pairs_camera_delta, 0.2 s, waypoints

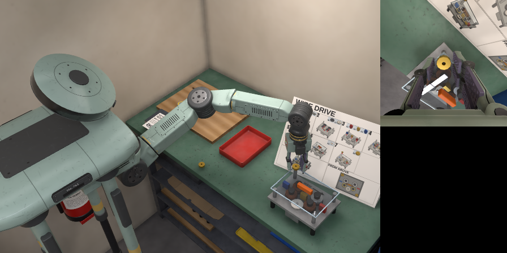R 399 144 1586, 10 74 66, 99 -10 -5, 36. Camera 1335, -10 -74 -66

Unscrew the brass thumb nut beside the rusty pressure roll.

position x=+0 y=+1 z=+0 rotation rx=+2.9 ry=+20.8 rz=+18.5
